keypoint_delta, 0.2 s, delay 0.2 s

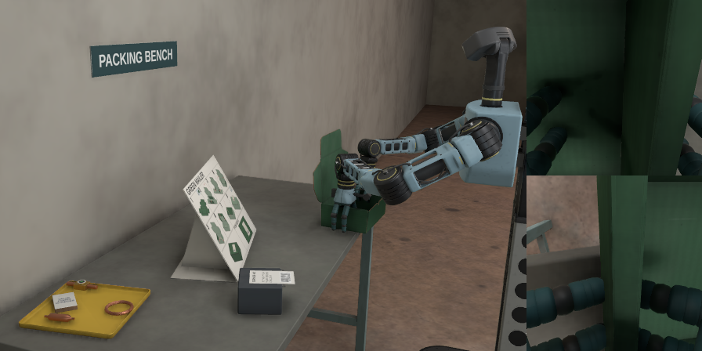R 398 687 2160, -6 99 -12, -44 -14 -89, 3, tips 19 -11 106, 19 9 106, -19 9 106, -19 -11 106. L 294 696 1962, -1 100 -1, -44 -1 -90, 78, tips 19 47 131, 19 -47 131, -19 -47 131, -19 47 131. Base. Camera 1493, 0 26 97, 100 -2 0

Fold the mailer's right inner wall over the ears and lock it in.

R494500489511499523514505531t500507494i500490491m500489490r500513490 L502509503495497487499504496t500500500i500495501m500501501r500500500
